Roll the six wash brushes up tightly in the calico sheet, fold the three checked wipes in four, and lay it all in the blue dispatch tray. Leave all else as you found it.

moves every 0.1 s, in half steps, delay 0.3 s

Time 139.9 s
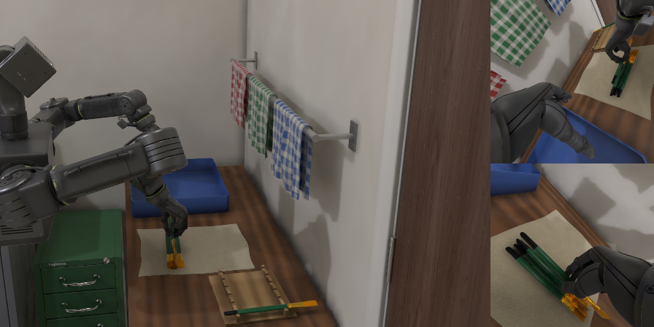C519 R456682619490599497597511522004t513529605i521545605m506545605r492535549l483534544e459600550 L441651677500600500406500533081t513510603i518411604m503410605r489410602l476412586e353624714

R492520507e499516521
R492518507500506500500e499516520
R494514504e500512513
R495508502502504501500e499510511
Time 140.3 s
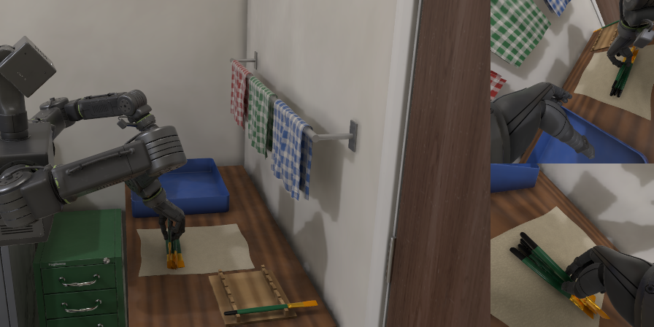C519 R454685621489599497598511516004t513529605i521545605m506545605r492535549l483534544e458601555 L441651677500600500406500533081t513510603i518411604m503410605r489410602l476412586e353624714

Re500506504
hold
hold
R499500497501500498500
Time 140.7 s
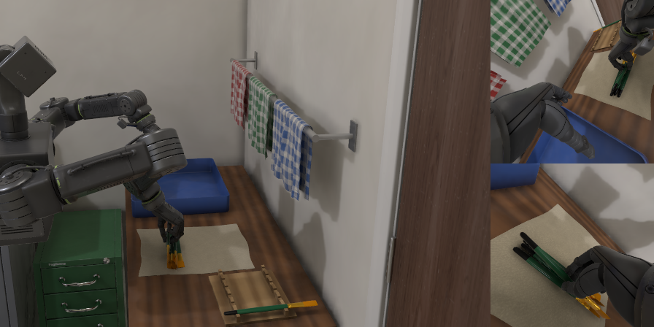C519 R453687622489599498598511514004t513529605i521545605m506545605r492535549l483534544e458603558 L441651677500600500406500533081t513510603i518411604m503410605r489410602l476412586e353623714

R499500497499498497500
R501500498500496496500
R501498498501494494500
R503498499502492492500
R503498499502492492500
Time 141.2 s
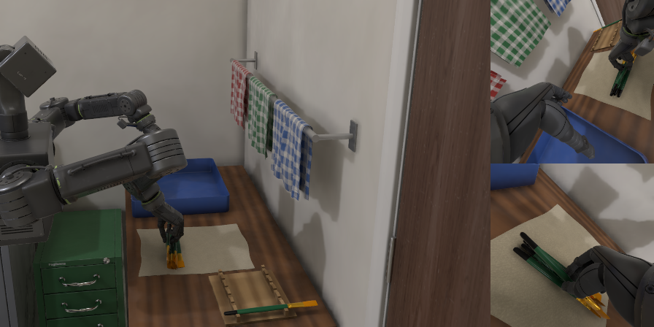C519 R453688622490599498598510514004t513529605i521545605m506545605r492535549l483534544e458604558 L441651677500600500406500533081t513510603i518411604m503410605r489410602l476412586e353623714

R503500499503492495500
R501500498502494496500
hold
R499498497
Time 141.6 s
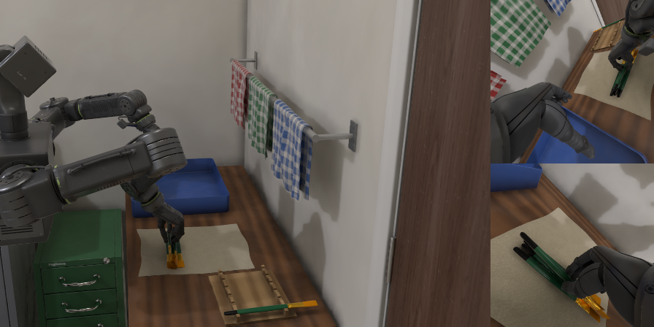C519 R454688623494600498598506518004t513529605i521545605m506545605r492535549l483534544e458603558 L441651677500600500406500533081t513510603i518411604m503410605r489410602l476412586e353623714

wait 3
R499500497
hold
Rt500506499i499499500
R498500499t500502500i500499500m500499500
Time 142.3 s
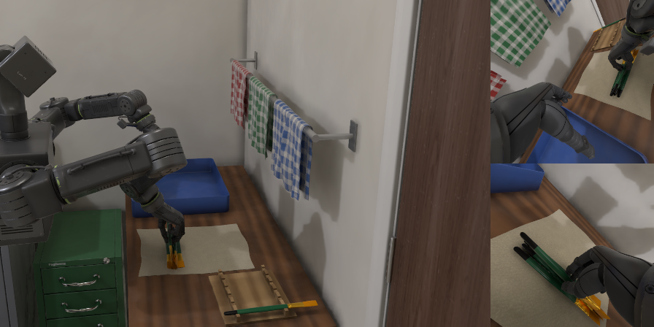C519 R454688623495600499598505520004t513529605i521545605m506545605r492535549l483534544e458603558 L441651677500600500406500533081t513510603i518411604m503410605r489410602l476412586e353623714

Rt500499500i500500499m500501500
R498500499i500501500m500502500
R499500497t500498500i500502500m500502500
Rt500498500i500503500m500503500
Rm500502500
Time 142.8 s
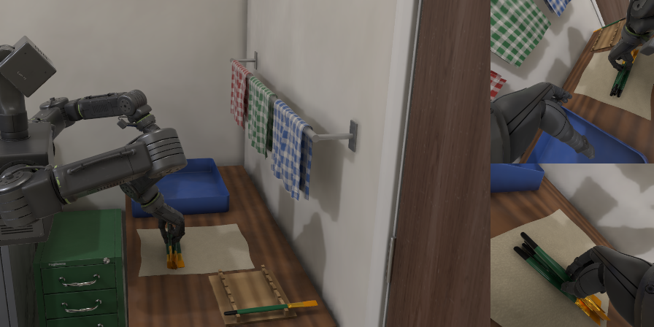C519 R454688623495600499598505520005t513528605i521545605m506545605r492535549l483534544e458603558 L441651677500600500406500533081t513510603i518411604m503410605r489410602l476412586e353623714

Ri500502500m500502500
Ri500504500m500504500r500500502l500499502
Ri500505500m500505500l500499503
Rr500498503
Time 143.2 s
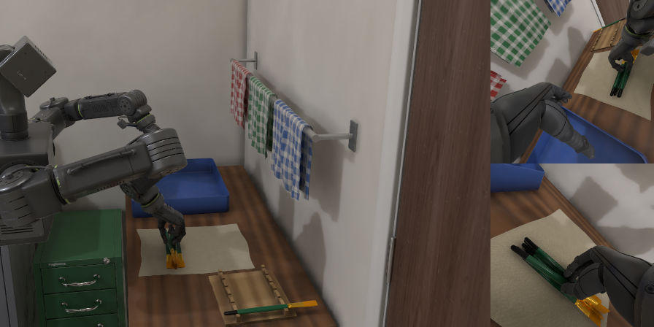C519 R454688623495600499598505520010t513526605i521548605m506548605r492535549l483534544e458603558 L441651677500600500406500533081t513510603i518411604m503410605r489410602l476412586e353623714

Rm499502500r500498503
Rr500499504l500500501
Ri499501500l500500501
Rl500500501
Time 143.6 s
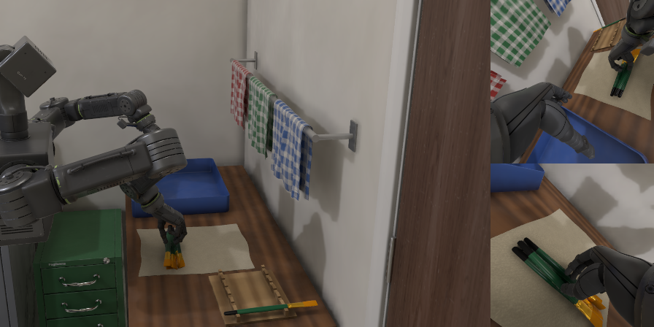C519 R454688623495600499598505520015t513525605i521552605m506553605r492535551l482533547e458603558 L441651677500600500406500533081t513510603i518411604m503410605r489410602l476412586e353623714

R499496497t499500499l500500501
R499492497t499499499m500501500l500500501
R499484497l500500502
R499476497t500498500i500502500m500502500
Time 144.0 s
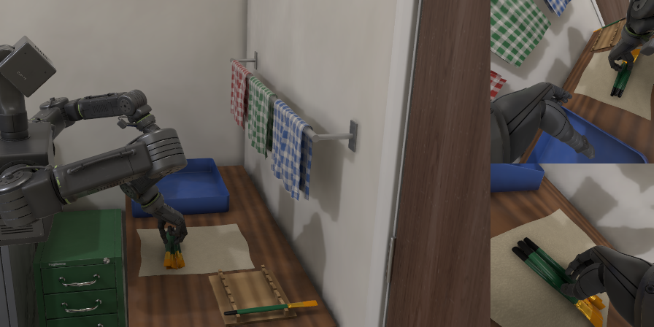C519 R454688623495600499598505520016t513525605i520554605m505554605r492534555l482533548e458603558 L441651677500600500406500533081t513510603i518411604m503410605r489410602l476412586e353623714

R501472494
R504468491500498500500t500498500
R511470486500494500500e499476475
R520472481500488500500m500501500e499476466
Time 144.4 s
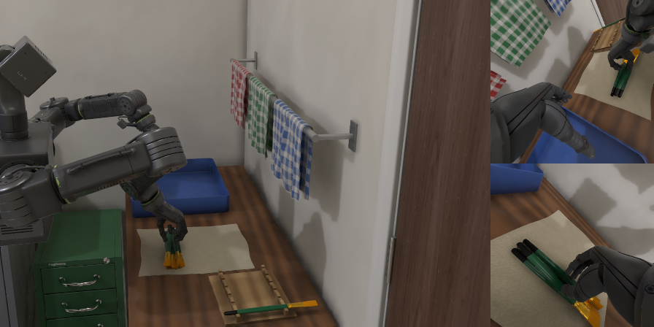C519 R454686622495600499598505520018t512524604i520554605m505555605r492534555l482533550e458602557 L441651677500600500406500533081t513510603i518411604m503410605r489410602l476412586e353623714

R526476477500486500500
R531478473501484498500t500499500i500501500
R532480471500482500500
R532480471500482500500m500501500
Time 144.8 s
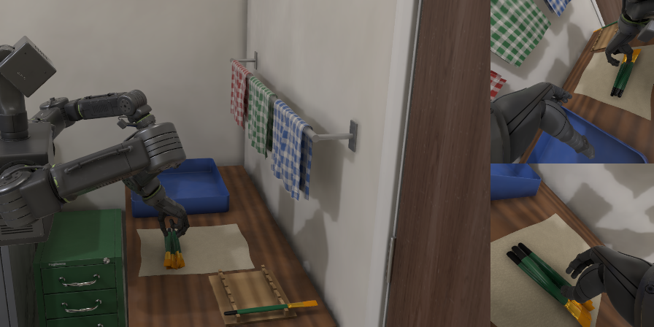C519 R456681621495600499597505523021t512522604i520556605m505556605r492534555l482533550e458599554 L441651677500600500406500533081t513510603i518411604m503410605r489410602l476412586e353624714

R534480472500482500500
R532480471500482500500i500501500
R531482473500482500500
R527484475500484500500
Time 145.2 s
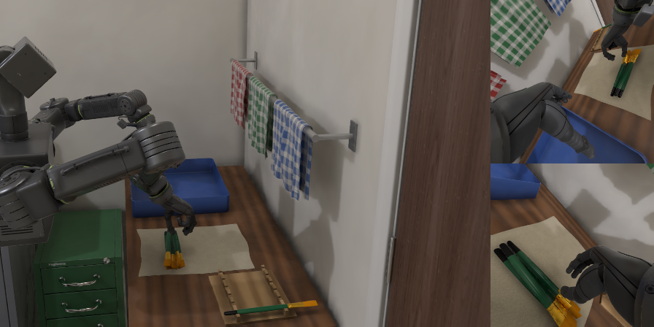C519 R461678617495600498594505532023t512522604i520557605m505557605r492534555l482533550e458596545 L441651677500600500406500533081t513510603i518411604m503410605r489410602l476412586e353624714

R520488481
R513492486500492500500
hold
R503498495
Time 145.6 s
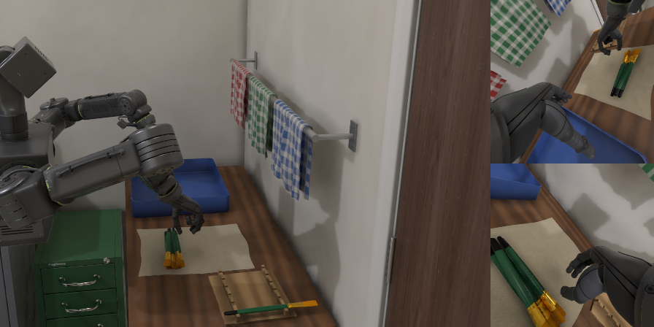C519 R467675613495600498591505542023t512522604i520558605m505557605r492534555l482533550e458595537 L441651677500600500406500533081t513510603i518411604m503410605r489410602l476412586e353624714

hold
R499498497
hold
hold
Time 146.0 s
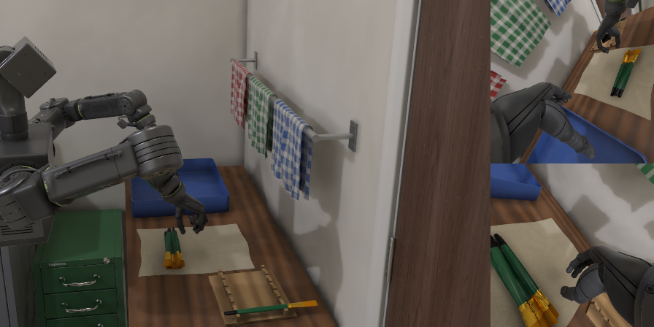C519 R468674611495600497589505545024t512522604i520558605m505558605r492534555l482533550e458595534 L441651677500600500406500533081t513510603i518411604m503410605r489410602l476412586e353624714

R503498490500498500500e498494495
R509500482500494500500
R520500463499486502500
R528500447499476502500
R538500430496468503500
